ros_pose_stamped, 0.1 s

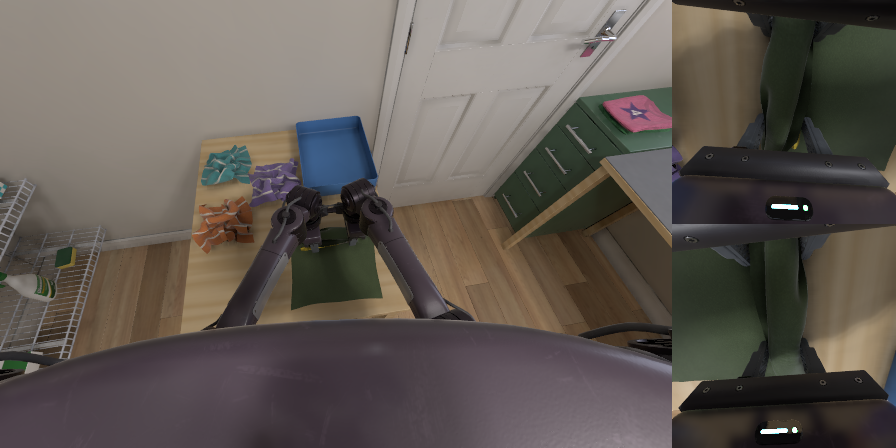R 490 -64 776, 0 3 -100, 99 11 0, 42. L 476 49 777, 0 -4 -100, -99 -12 0, 53. Base. Camera 121 -3 1509, 49 -2 -87, -4 -100 0
right_pose: {position: {x: 0.4896, y: -0.0635, z: 0.7759}, orientation: {x: -0.666, y: -0.746, z: -0.011, w: 0.012}}
right_gripper: {position: 0.0424}
left_pose: {position: {x: 0.4764, y: 0.0493, z: 0.7768}, orientation: {x: 0.748, y: -0.664, z: 0.013, w: 0.012}}
left_gripper: {position: 0.0527}
base: {forward: 0.0000, left: 0.0000, turn_left: 0.000}

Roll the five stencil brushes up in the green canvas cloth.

right_pose: {position: {x: 0.4895, y: -0.0635, z: 0.7760}, orientation: {x: -0.666, y: -0.746, z: -0.011, w: 0.012}}
right_gripper: {position: 0.0394}
left_pose: {position: {x: 0.4763, y: 0.0492, z: 0.7768}, orientation: {x: 0.748, y: -0.664, z: 0.013, w: 0.013}}
left_gripper: {position: 0.0497}
base: {forward: 0.0000, left: -0.0001, turn_left: 0.000}
